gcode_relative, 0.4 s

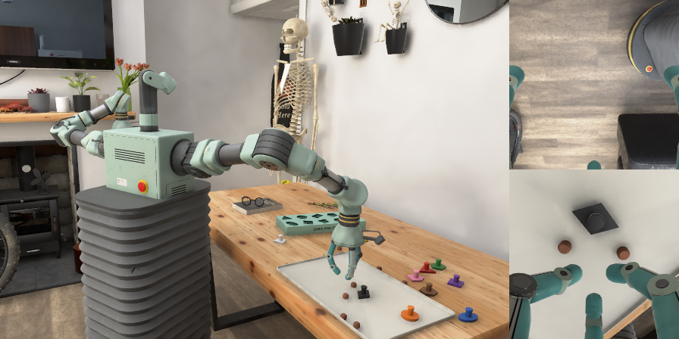R 129 -696 69, 1 0 -100, -93 36 -1, 29, tips 0 -22 146, 19 11 147, -19 11 147. L 276 458 287, 0 0 -100, 0 -100 0, 142, tips 0 82 147, 71 -41 147, -71 -41 147. Base. Camera -958 -1070 609, 82 53 -21, 55 -84 2

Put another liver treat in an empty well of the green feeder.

T1 G91 G1 X-20.2 Y-11.2 Z-10.8 A0.0 B0.4 C0.7 S29.5
T2 G91 G1 X-0.3 Y0.2 Z0.2
